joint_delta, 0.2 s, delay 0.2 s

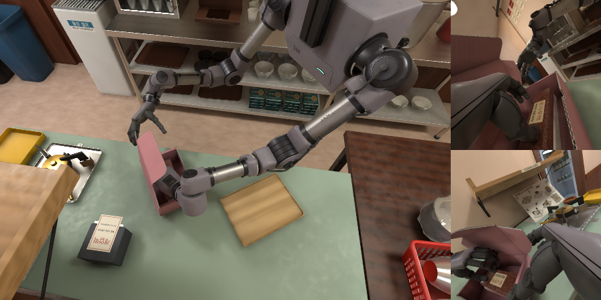R joints 25 11 83 64 -63 17, 633 -164 137, 1 88 -47, 100 -1 0, 96, tips 15 -12 123, 26 106 124, 5 107 125, -16 106 122, -40 102 103. L joints 36 -8 64 53 -75 -71, 631 10 79, 15 -43 -89, -29 84 -45, 56, tips 15 -12 124, 24 -82 126, 5 -83 125, -14 -83 122, -36 -83 110. Torso joints 519. Base. Camera 628 473 885, -25 -50 -83, -89 46 0

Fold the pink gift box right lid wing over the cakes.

R436458611431450610500t500501500i500499500m500500501r500499500l500500500 L495503496506503493510t499509498i500500500m500500500r500500500l500499500 B500500500
